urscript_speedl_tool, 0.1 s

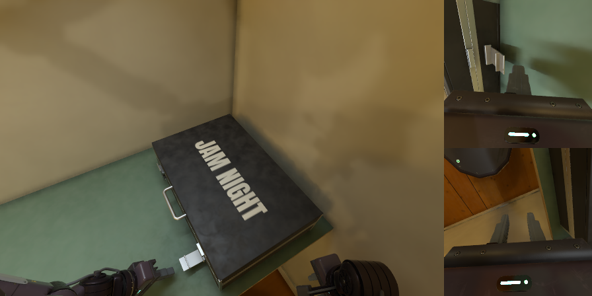R 235 625 103, -3 99 13, -24 -14 96, 31. L -155 724 156, 62 70 36, -61 71 -35, 0. Base. Head 10 48. Camera 767, 0 74 67, 100 0 0

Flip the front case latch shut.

speedl(in_tool([0.000, 0.000, 0.000, 0.00, 0.00, 0.00]), a=5) # right
rq_move(183) # right
speedl(in_tool([0.003, 0.007, 0.025, 0.00, 0.00, 0.00]), a=5) # left
rq_move(247) # left
set_base([0.000, 0.000, 0.00])
set_head([0.00, 0.00])
